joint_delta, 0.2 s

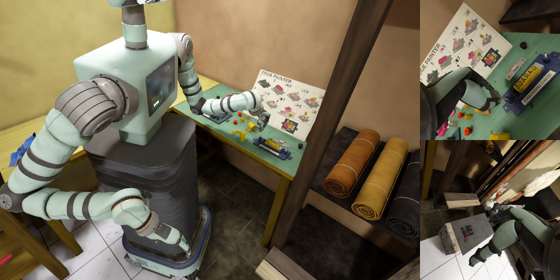R joints -36 31 2 141 39 -69 34, 242 -321 65, 0 0 -100, 100 0 0, 81, tips 13 -10 103, 18 89 104, 3 90 105. L joints 11 14 -8 118 30 -134 111, 414 306 91, -1 0 -100, -53 -85 1, 7, tips 12 -25 104, 13 -53 105, 6 -37 53. Torso joints 256. Base. Camera 439 -581 725, -23 73 -64, 95 30 0

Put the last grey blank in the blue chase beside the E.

R500500500500500501500500 L538482485420458528538493t501485495i502515495m500500500 B500500500
